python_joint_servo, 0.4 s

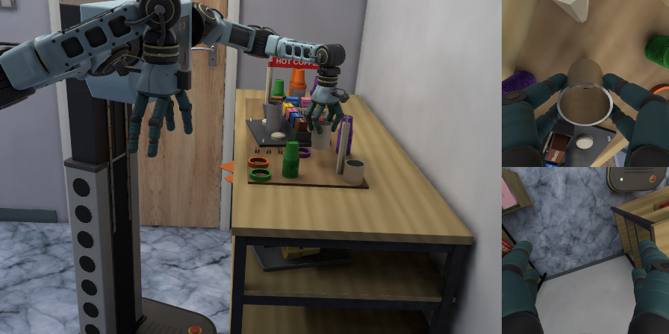R joints -47 80 73 124 99 -115 -63, 319 -411 308, 0 0 -100, 0 100 0, 112, tips 19 -66 131, 19 66 131, -19 66 131, -19 -66 131. L joints 49 65 -52 104 -106 93 -94, 459 334 131, 1 0 -100, -60 -80 -1, 36, tips 19 26 130, 19 -27 131, -19 -30 131, -19 29 131. Torso joints 777. Base. Camera 750 -1176 619, -30 87 -39, 94 35 6
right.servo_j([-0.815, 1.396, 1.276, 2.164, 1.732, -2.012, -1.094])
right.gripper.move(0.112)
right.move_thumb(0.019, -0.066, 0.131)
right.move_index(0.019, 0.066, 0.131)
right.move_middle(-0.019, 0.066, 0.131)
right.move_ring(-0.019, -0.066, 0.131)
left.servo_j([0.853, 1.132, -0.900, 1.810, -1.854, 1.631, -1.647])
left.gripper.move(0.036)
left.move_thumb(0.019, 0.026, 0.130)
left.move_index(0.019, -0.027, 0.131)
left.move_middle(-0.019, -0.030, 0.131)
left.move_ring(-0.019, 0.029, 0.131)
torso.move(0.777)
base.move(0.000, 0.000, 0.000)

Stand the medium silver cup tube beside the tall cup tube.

right.servo_j([-0.815, 1.397, 1.276, 2.164, 1.731, -2.011, -1.094])
left.servo_j([0.757, 1.464, -0.815, 1.970, -1.664, 1.553, -1.284])
left.gripper.move(0.022)
left.move_thumb(0.019, 0.018, 0.128)
left.move_index(0.019, -0.013, 0.127)
left.move_middle(-0.019, -0.016, 0.128)
left.move_ring(-0.019, 0.014, 0.128)
